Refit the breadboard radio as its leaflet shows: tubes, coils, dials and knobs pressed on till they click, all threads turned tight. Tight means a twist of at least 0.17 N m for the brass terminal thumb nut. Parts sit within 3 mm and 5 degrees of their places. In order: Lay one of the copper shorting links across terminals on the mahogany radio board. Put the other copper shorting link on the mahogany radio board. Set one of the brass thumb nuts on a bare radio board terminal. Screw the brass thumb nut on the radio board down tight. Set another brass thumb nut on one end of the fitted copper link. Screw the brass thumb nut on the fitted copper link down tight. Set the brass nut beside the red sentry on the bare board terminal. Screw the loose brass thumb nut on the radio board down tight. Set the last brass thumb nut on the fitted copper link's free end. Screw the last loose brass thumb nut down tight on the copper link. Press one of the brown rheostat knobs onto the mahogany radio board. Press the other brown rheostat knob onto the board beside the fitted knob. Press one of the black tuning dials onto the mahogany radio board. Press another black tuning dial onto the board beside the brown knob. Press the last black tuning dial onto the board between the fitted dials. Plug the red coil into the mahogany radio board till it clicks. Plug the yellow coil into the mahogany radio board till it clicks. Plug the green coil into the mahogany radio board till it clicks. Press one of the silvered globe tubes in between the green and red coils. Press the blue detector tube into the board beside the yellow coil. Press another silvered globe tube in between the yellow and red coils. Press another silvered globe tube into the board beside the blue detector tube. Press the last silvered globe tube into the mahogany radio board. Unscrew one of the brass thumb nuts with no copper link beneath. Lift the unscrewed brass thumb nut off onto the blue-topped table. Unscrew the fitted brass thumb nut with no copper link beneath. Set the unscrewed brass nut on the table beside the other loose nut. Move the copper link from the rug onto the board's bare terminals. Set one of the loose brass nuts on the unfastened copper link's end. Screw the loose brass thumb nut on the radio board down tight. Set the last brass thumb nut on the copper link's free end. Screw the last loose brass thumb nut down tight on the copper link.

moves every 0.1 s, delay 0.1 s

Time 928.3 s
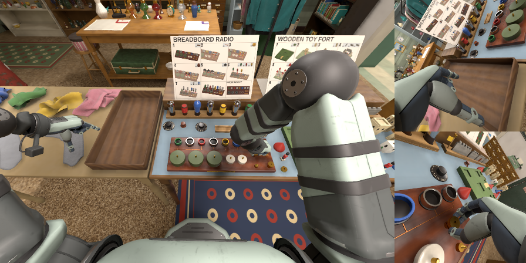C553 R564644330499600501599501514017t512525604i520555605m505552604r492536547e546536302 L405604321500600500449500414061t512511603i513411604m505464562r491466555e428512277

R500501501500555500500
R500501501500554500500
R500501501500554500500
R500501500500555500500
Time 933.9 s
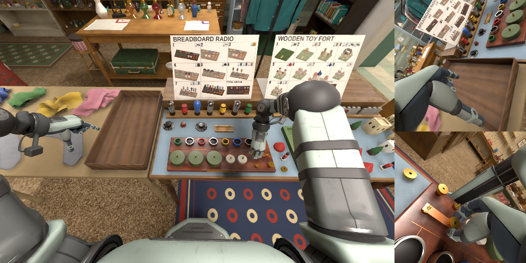C553 R564643331499600501478501402020t512523605i520556606m506555606r492534556e558551308 L405603321499600500449500414061t512511603i513411604m505464562r491466555e428511277

Rt501509497i499494497m499495497r500500498
Rt502517494i499491496m499493496
R500501499500504500500t502518494m499493497r500500497
R500500499500523500500i498490497m500492497
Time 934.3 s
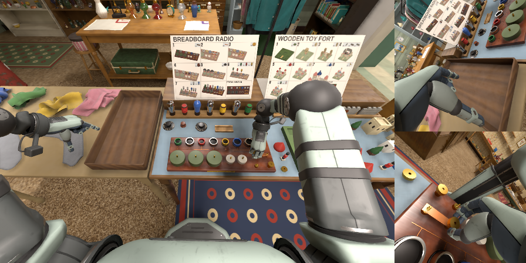C553 R564643331499600501478501403018t513523604i520555605m505553605r492534554e558551308 L405603321500600500449500414061t512511603i513411604m505464562r491466555e428511277

R501500499500542500500r500500498
R501500499500552501500r500500498
R501500500501554501500r500500498
R501500500500554500500
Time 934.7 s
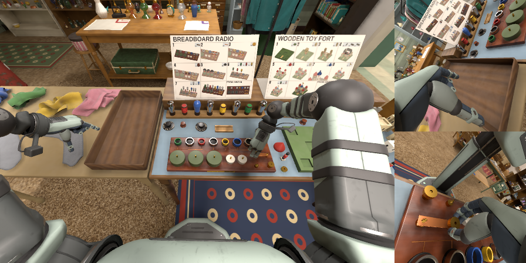C553 R564643331499600501433500426017t512524604i520555605m505553605r492534552e572548305 L405603321499600500449500414061t512511603i513411604m505464562r491466555e428511277

R501500500500554500500r500500498
R501500499500554500500e529479477
R501500499501553500500
R501500499501553500500r500501498
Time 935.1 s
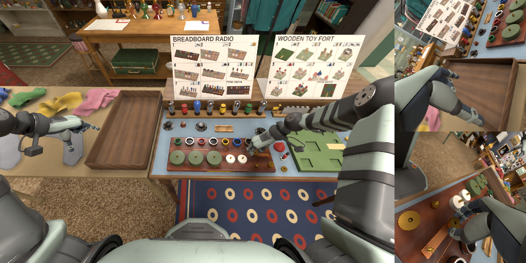C553 R564643331499600501400499496017t512524604i520555605m505553605r492534549e585540297 L405603321500600500449500414061t512511603i513411604m505464562r491466555e428511277

R501500499500554500500
R500500499500554500500
R500500499501553500500
R500500498501554500500r500501499
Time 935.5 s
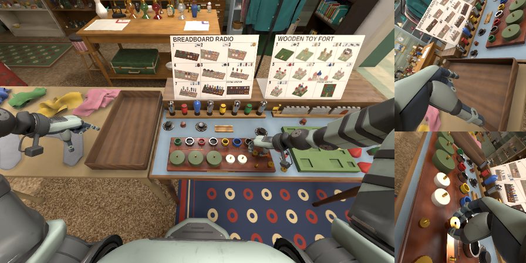C553 R564643331499600500427499568017t512524604i520555605m505553605r492535547e590533289 L405603321499600500449500414061t512511603i513411604m505464562r491466555e428511277

R500501498500553500500e476489506
R500501498500546500500
R500500498500539500500
R500501498500536500500
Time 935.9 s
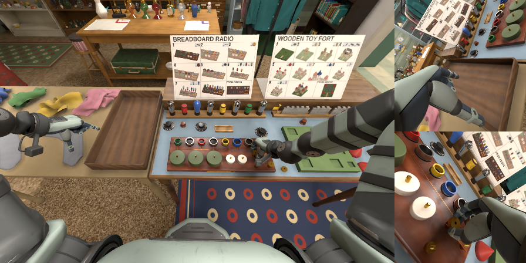C553 R564643331498600501492499600017t512524604i520555605m505553605r492536547e582529291 L405603321499600500449500414061t512511603i513411604m505464562r491466555e428511277

R500501499500536499500
R500501499500536499500e444503513
R500500499500538499500e456507509
R500501499500544500500
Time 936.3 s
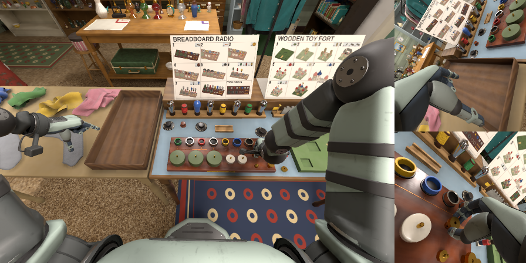C553 R565643330498600501543500590017t512524604i520555605m505553605r492536546e560528297 L405603321499600500449500414061t512511603i513411604m505464562r491466555e429511277

R500501499500551500500
R500500499500554500500
R500500499500554500500
R500500499500554500500
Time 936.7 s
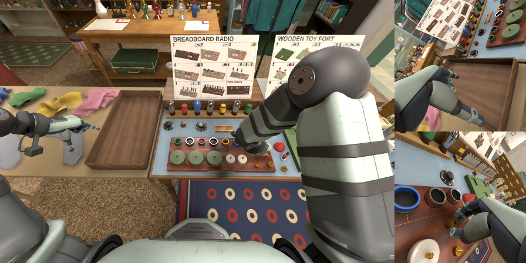C553 R565643330499600500591501542017t512524604i520555605m505553605r492536546e547533300 L405603321500600500449500414061t512511603i513411604m505464562r491466555e429511277

R500501499500554500500t503518494r500501500
R500501499500555500500
R500500499500554500500
R500501499500553500500
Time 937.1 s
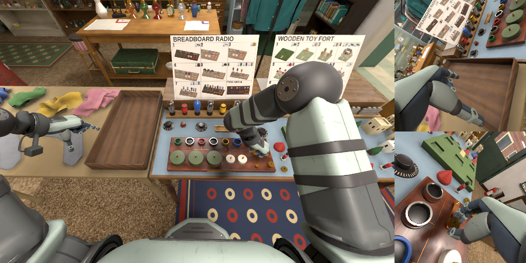C553 R565643330499600501593501464017t512524604i520555605m505553605r492536546e548540304 L405603321500600500449500414061t512511603i513411604m505464562r491466555e428511277

R500501499500553501500
R500500500500554501500
R500500500500550501500
R500500499500532500500
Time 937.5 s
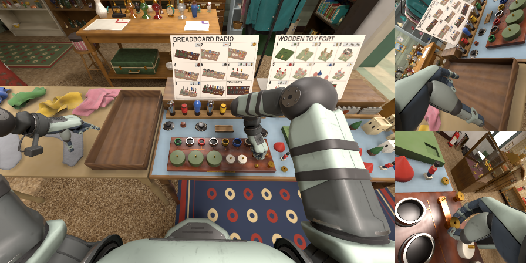C553 R565643331500600501540501408017t512524604i520555605m505553605r492537546e556550308 L405603321500600500449500414061t512511603i513411604m505464562r491466555e428511277

R501500499500512500500
hold
hold
hold
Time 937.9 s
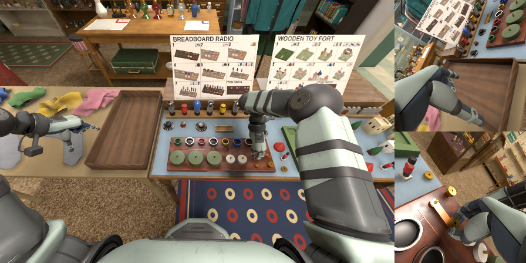C553 R565643331500600501512501401017t512524604i520555605m505553605r492537546e561553308 L405603321500600500449500414061t512511603i513411604m505464562r491466555e428511277

hold
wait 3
R501500498500499500500t502509498i499495499m500496499
R501500499500497500500t501500500i500499500m500499500
R501500499500494500500t500499500i500501500m500501500
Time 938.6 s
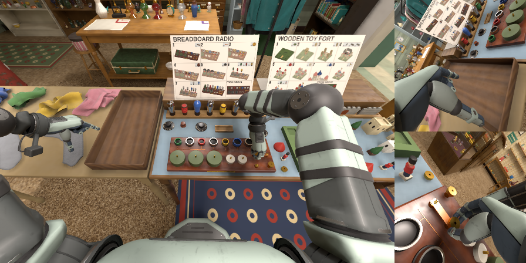C553 R565643331500600501514501401018t512523604i520555605m505553605r492537546e561553308 L405603321500600500449500414061t512511603i513411604m505464562r491466555e428511277

R500500499500488500500
R500500498500472500500i500501500m500501500
R500501498500456500500t500499500i500501500m500501500
R501500498500447500500t500496500i500505500m500506500e473475492
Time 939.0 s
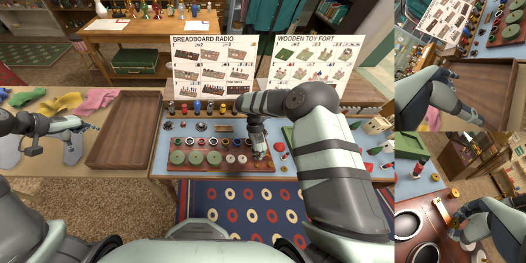C553 R564643331500600501534501406021t513521604i520556605m505554605r492537546e557551308 L405603321499600500449500414061t512511603i513411604m505464562r491466555e428511277

R501500498500447500500t500494500i500506500m500508500r500499504
R501500498500447500500t500496500i500504500m500506500
R501501499500448500500r500499504
R501501500501447500500r500499504
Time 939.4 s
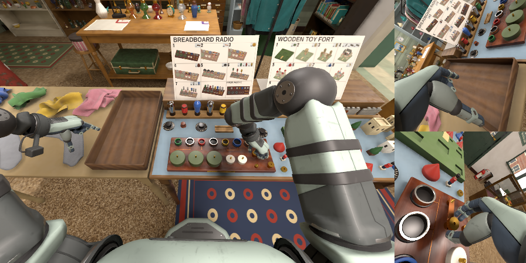C553 R565644330499600500590501457032t512517604i520562605m505561605r492536549e548541304 L405604321500600500449500414061t512511603i513411604m505464562r491466555e428512277

R501501500501447500500r500499504
R501500499500447500500r500499504
R501500499500447500500
R501501500501447500500
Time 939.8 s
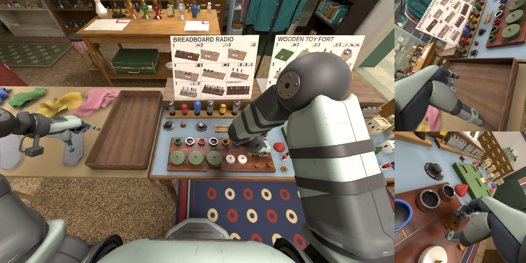C553 R565644330499600500594501533033t512516604i520562605m505562605r492534554e544533300 L405604321500600500449500414061t512511603i513411604m505464562r491466555e428512277

R501501501501449501500
R501500501501455500500e538489493
R502500500500461500500
R501500500500463500500
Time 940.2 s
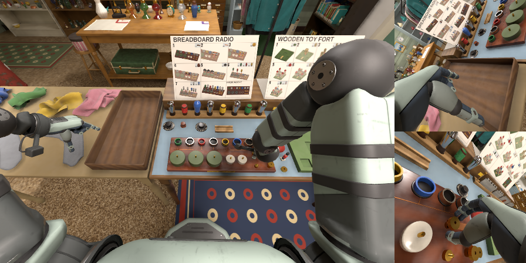C553 R564643330499600500548500588033t512516604i520562605m505562605r492534555e555528297 L405604321500600500449500414061t512511603i513411604m505464562r491466555e428512277

R501501500500464501500
R501501501501464501500
R501501501501463500500
R500500501500457500500
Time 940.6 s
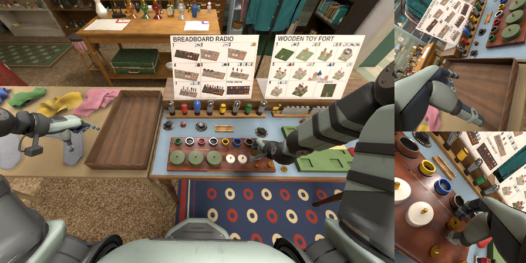C553 R564643331499600501499499600033t512516604i520562605m505562605r492534555e578528292 L405603321500600500449500414061t512511603i513411604m505464562r491466555e428511277

R499500501500450500500
R500500500500446500500
R500501500500446500500
R500501500500447500500
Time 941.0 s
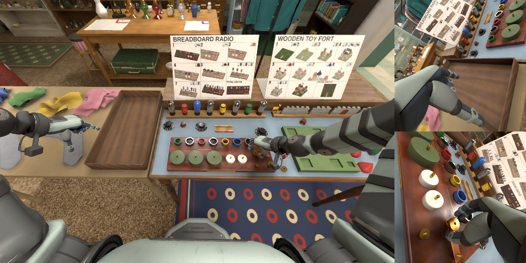C553 R564643331499600501435499576033t512516604i520562605m505562605r492534555e590532289 L405603321499600500449500414061t512511603i513411604m505464562r491466555e428511277

R500501500500447500500
R499501499500446500500
R499501498500446500500
R499501498499447500500
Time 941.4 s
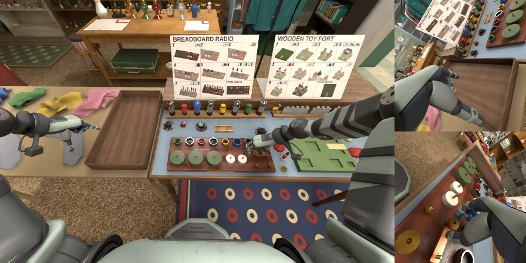C553 R564643332499600502400499509033t512516604i520562605m505562605r492534555e587539295 L405603321499600500449500414061t512511603i513411604m505464562r491466555e428511277

R499501498499447500500
R499501498500448500500
R499501498500447499500
R500501498500448499500
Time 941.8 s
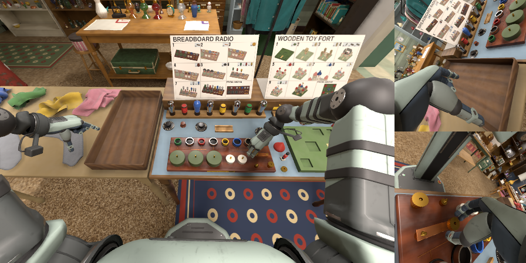C553 R564643331498600501423499436033t512516604i520562605m505562605r492534555e575547304 L405603321499600500449500414061t512511603i513411604m505464562r491466555e428511277

R499501498500451500500
R500501499500469500500
R500500499500489500500
hold
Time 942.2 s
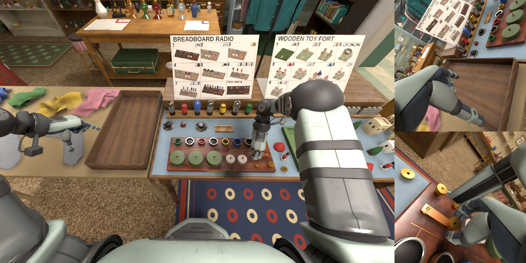C553 R564643331498600501478501402033t512516604i520562605m505562605r492534555e559551308 L405603321500600500449500414061t512511603i513411604m505464562r491466555e429511277

R501501499
Rt500502500i500498500m500498500
R500501499500501499500t500505500i500494500m500494500
R501501499500502500500t500508500i500491500m500491500
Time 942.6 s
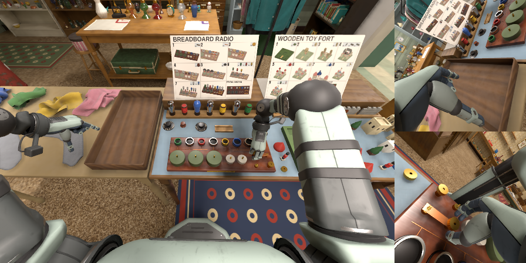C553 R564643331498600501479500402032t512517604i520561605m505562605r492534555e558551308 L405603321499600500449500414061t512511603i513411604m505464562r491466555e428511277

Rt500510500i500494500m500495500
Rt500504500i500494500m500494500
Rt501503499i500497499m500498499
Rt502510497i499494498m500495498r500500498
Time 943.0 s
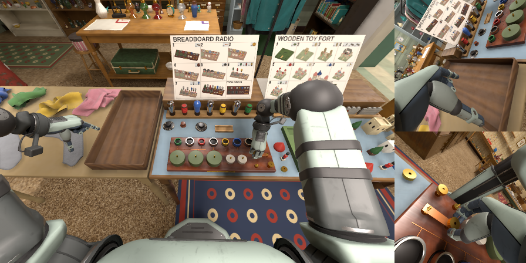C553 R564643331498600501478500403020t512522605i520555606m505554606r492534555e559551308 L405603321499600500449500414061t512511603i513411604m505464562r491466555e428511277

Rt502517494i498491496m500493496
R501500499500504500500t502518494r500500497
R501500499500522500500t502516495i499490497
R501500499500542500500t503512497i499492498m500495498r500500498
R501500499500552500500r500500498
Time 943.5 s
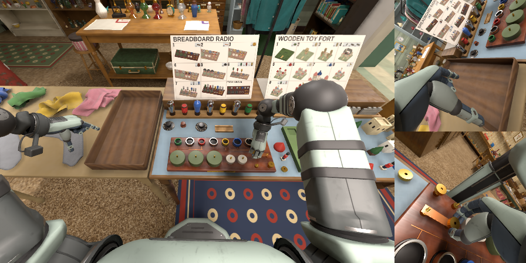C553 R564643331499600501465500406017t511523604i520554605m505553605r492534552e563550307 L405603321500600500449500414061t512511603i513411604m505464562r491466555e429511277

R501500499500554500500t504515496i498491498m499494498r500500498
R501500500500555500500t504516495m499492497r500500498
R501500500500554500500t505518495i498490497m499491497r500500498
R501500500501554500500r500500498
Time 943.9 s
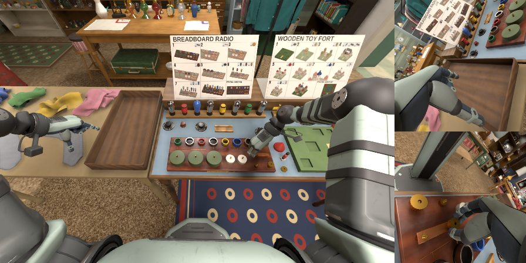C553 R564643331499600500406499466017t511523604i520554606m505553605r492534550e582543299 L405603321500600500449500414061t512511603i513411604m505464562r491466555e428511277

R501500499501554500500i498489496r500501498
R501500499501554500500t503518494e521481477
R501500499500554501500
R501500499500553500500
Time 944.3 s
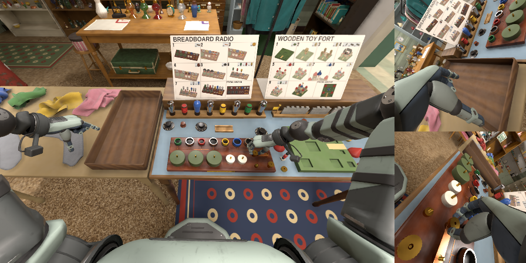C553 R564643331499600501406499535017t513524604i520554606m504553605r492535548e589536292 L405603321500600500449500414061t512511603i513411604m505464562r491466555e428511277

R501501499500554500500r499501499
R501501498500554500500
R501500498500553500500e477488506
R501501498500547499500
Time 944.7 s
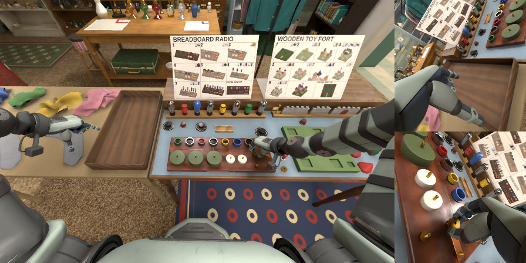C553 R564643331498600500458499591017t513524604i520554606m504553605r491536547e589531289 L405603321499600500449500414061t512511603i513411604m505464562r491466555e428512277

R501501498500540499500
R500501498500536499500
R500501498500536500500
R500500499500536500500
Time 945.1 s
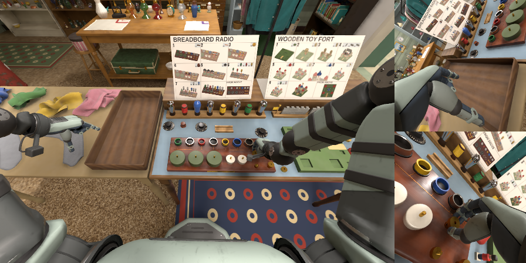C553 R564644330499600501518500598017t513524604i520555606m504553605r491536547e571528295 L405604321499600500449500414061t512511603i513411604m505464562r491466555e428512277

R501500499500538500500t501517495i498487496
R501501499500544499500
R500501499500551499500
R500500498501554500500
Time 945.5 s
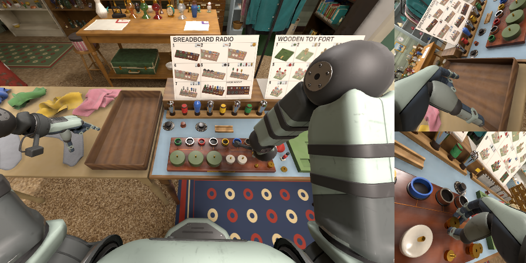C553 R565644330499600500575501567017t512523604i520554605m504552605r491536547e547531299 L405604321499600500449500414061t512511603i513411604m505464562r491466555e428512277

R500500498501554500500
R500501498500554500500
R500501498500555500500
R500500498500555501500
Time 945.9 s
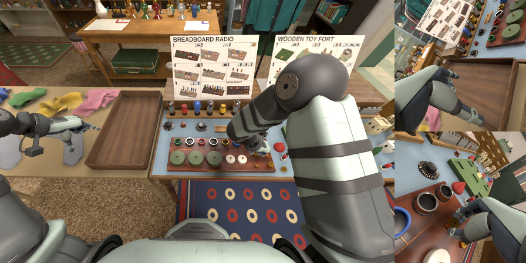C553 R565644330499600501600501504017t512523604i520553605m504552605r491536547e544536301 L405604321499600500449500414061t512511603i513411604m505464562r491466555e428512277

R500501498500554501500
R500501499499553501500
R500501499499553501500
R500501499500554500500
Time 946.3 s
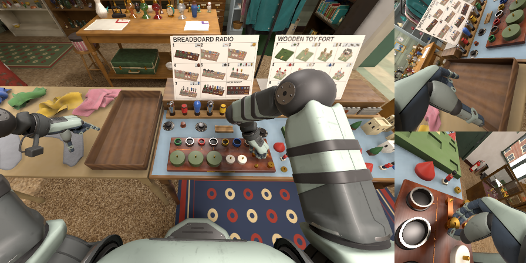C553 R565644330499600501565501424017t511523604i520553605m504552605r491536547e553548307 L405604321500600500449500414061t512511603i513411604m505464562r491466555e428511277

R500500499500551500500t504519494i498490497m501493497
R500500499500532501500
hold
R500500499500501500500
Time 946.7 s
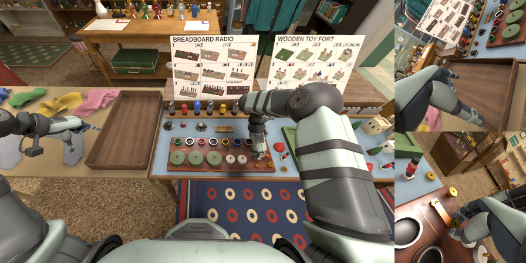C553 R564644330499600501514501401017t511523604i520553606m505553605r491536547e561553308 L405604321499600500449500414061t512511603i513411604m505464562r491466555e428511277

hold
hold
R500501499500498500500t503514496i498492497m499495498
R500501499500497500500t501505499i499497499m500498499
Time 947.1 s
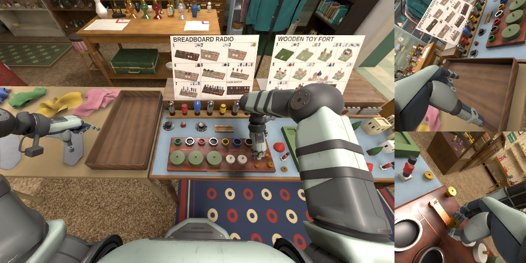C553 R565644331499600501512501401017t512523604i520553606m506553605r491536547e561553308 L405604321500600500449500414061t512511603i513411604m505464562r491466555e428511277

R500500499500494500500t500499500i500501500m500501500
R500500499500487500500
R500501499500471500500t500499500i500501500m500501500
R500501498500456500500m500501500
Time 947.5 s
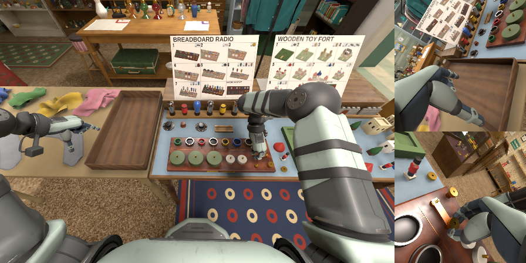C553 R564644331499600500523500403021t512521605i520555606m506554605r491536547e559552308 L405604321499600500449500414061t512511603i513411604m505464562r491466555e428512277

R501500498501448500500t500497500i500503500m500503500
R502500499501447500500t500494500i500507500m500507500r500499502
R502500499500447500500m500507500r500499504
R501501499500447500500t501498500r501499504
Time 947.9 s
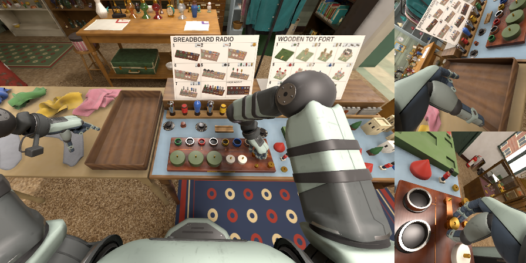C553 R565644330499600501586501449030t512518605i520560606m506559605r491535548e547541304 L405604321500600500449500414061t512511603i513411604m505464562r491466555e428512277

R501501499500448500500i500501500r501499505
R501500499501447500500r500499504
R501500499501447500500r500499504
R501501500501447500500
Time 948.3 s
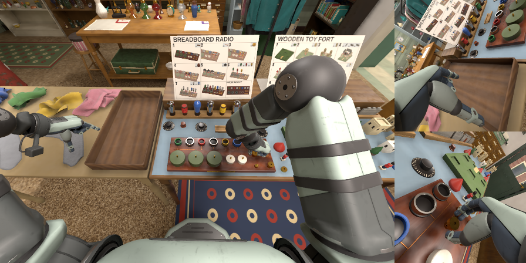C553 R565644330499600500599501514033t513516605i520563606m506562605r492534553e544535301 L405604321500600500449500414061t512511603i513411604m505464562r491466555e428512277

R501501500500447500500
R501500500500448500500
R501500500501454500500e539489493
R501501500501461501500
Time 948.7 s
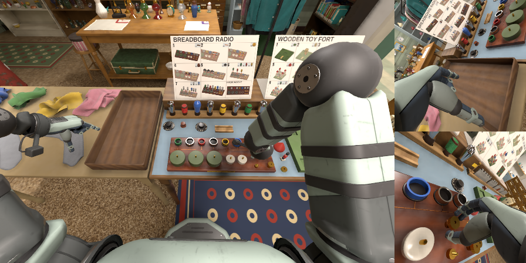C553 R564644330499600500561501579033t513517605i520563606m506562605r492533555e551529298 L405604321500600500449500414061t512511603i513411604m505464562r491466555e428512277

R501501501500464501500
R501500501500464500500
R501500501501464500500
R501500500501463500500
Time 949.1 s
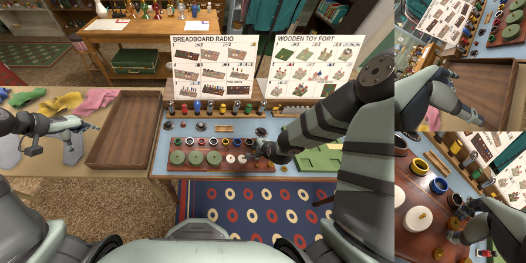C553 R564643331499600500512500599033t513517605i520563606m506562605r492533555e572527294 L405603321500600500449500414061t512511603i513411604m505464562r491466555e428511277

R500501500500457500500
R499501501500450500500
R500501501500446500500
R500501500500446500500
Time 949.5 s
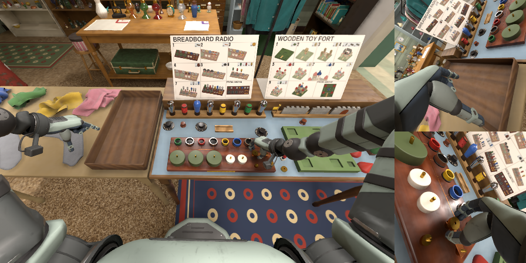C553 R564643331499600501452499588033t513517605i520563606m506562605r492533555e589531289 L405603321500600500449500414061t512511603i513411604m505464562r491466555e428511277

R500501499500446500500
R499500499500446500500
R499501499500447500500
R499501499500447500500
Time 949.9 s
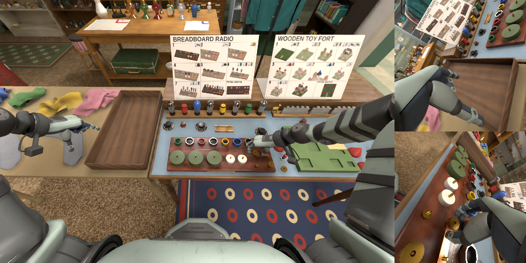C553 R564643331499600502404499528033t513517605i520563606m506562605r492533555e588537293 L405603321499600500449500414061t512511603i513411604m505464562r491466555e428511277

R499501498499447500500
R499501498499447500500
R499501498499447500500
R499501498500448499500
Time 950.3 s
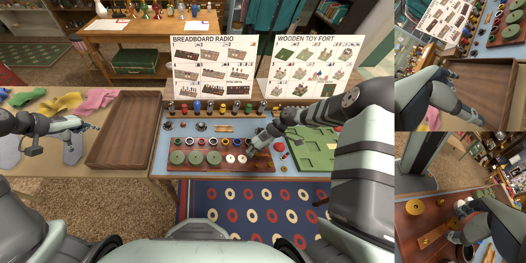C553 R564643331498600501412499452033t513517605i520563606m506562605r492533555e579545302 L405603321499600500449500414061t512511603i513411604m505464562r491466555e428511277

R500501498500448499500
R499500498500451500500
R499500499500468500500
R500500499500488500500
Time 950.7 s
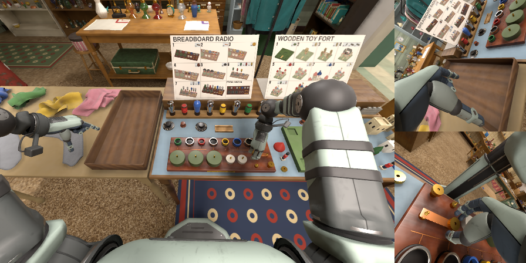C553 R564643331498600501475501403033t513517605i520563606m506562605r492533555e558551308 L405603321499600500449500414061t512511603i513411604m505464562r491466555e428511277

hold
hold
hold
hold
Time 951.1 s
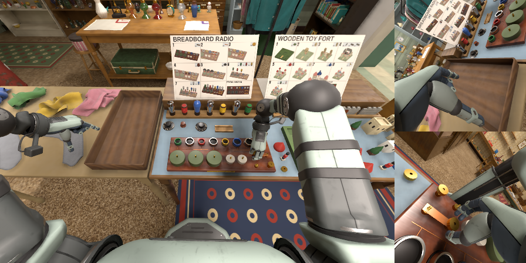C553 R564643331498600501479500402033t513517605i520563606m506562605r492533555e558551308 L405603321499600500449500414061t512511603i513411604m505464562r491466555e428511277

R500501499
R500502499
hold
hold
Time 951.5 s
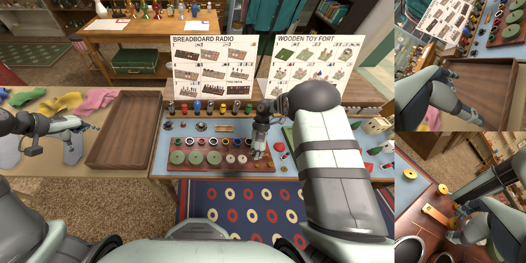C553 R564643331498600501479500402033t513517605i520563606m506562605r492533555e558551308 L405603321499600500449500414061t512511603i513411604m505464562r491466555e428511277

hold
R500501499500501500500t500504500i500494500m500496500
Rt500508500i500491500m500493500
R500501499500501500500t500510500m500490500
Rt500505500i499493500m500494500
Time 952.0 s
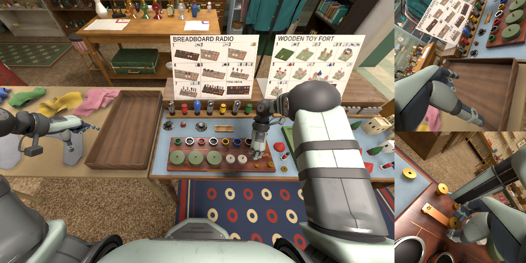C553 R564644331498600501478500402023t513521605i520556606m506557606r492533555e558551308 L405603321500600500449500414061t512511603i513411604m505464562r491466555e428511277

Rt500501499i499497499
Rt501508497i499494498m500498498
Rt501515495i499492497m499495497r500500498
R500501499500504500500t502520494i499490497m499493497
R501500499500523500500i498490497r500500497
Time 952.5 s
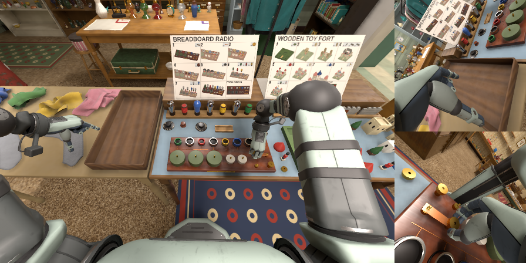C553 R564644331498600501478500403018t512523604i520554606m505552604r492534555e558551308 L405603321499600500449500414061t512511603i513411604m505464562r491466555e428511277

R501500499500543500500i498489496m500495498
R501500499500553501500r500500498
R501500499501555500500r500500498
R501500499500556500500
